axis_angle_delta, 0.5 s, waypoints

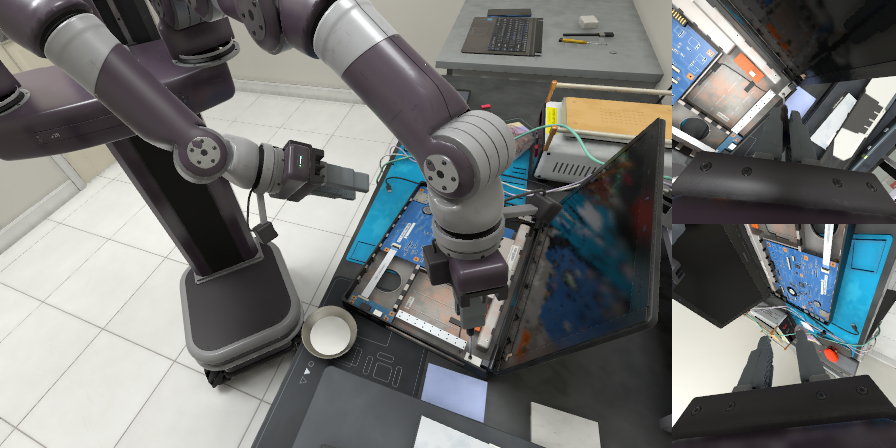R 432 326 936, 14 86 -49, -60 -32 -73, 31. L 660 379 876, 22 7 -97, 93 -32 18, 11. Camera 811 177 1291, -66 19 -73, 38 92 -10

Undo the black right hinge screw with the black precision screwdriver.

right position: 0.0 -0.1 0.0; rotation: -0.84 -0.47 0.25 0.4
left position: -0.2 0.0 -0.5; rotation: -0.21 -0.06 0.98 63.7; gripper: 0.0
